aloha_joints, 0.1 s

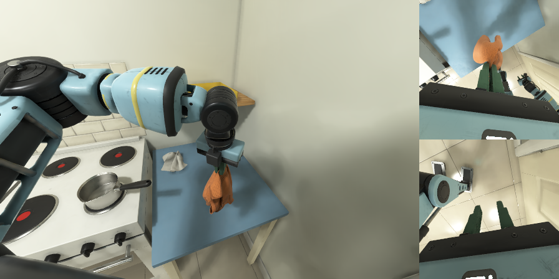R joints -13 37 -46 87 10 -47 29, 62 -285 550, 0 0 -100, 35 -94 0, 32. L joints 121 19 -100 108 101 -80 68, 394 26 1150, 18 -3 -98, -32 -95 -3, 4. Torso joints 518. Base. Head 9 34. Camera 98 13 1461, 82 12 -57, 15 -99 0
[2.117, 0.336, -1.742, 1.877, 1.764, -1.392, 1.182, 0.03, -0.232, 0.641, -0.808, 1.522, 0.183, -0.823, 0.498, 0.29, 0.518, 0.000, 0.000, 0.000, 0.149, 0.601]

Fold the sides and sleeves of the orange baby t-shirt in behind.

[2.084, 0.334, -1.747, 1.865, 1.756, -1.383, 1.082, 0.02, -0.232, 0.641, -0.809, 1.521, 0.183, -0.823, 0.498, 0.29, 0.518, 0.000, 0.000, 0.000, 0.149, 0.600]
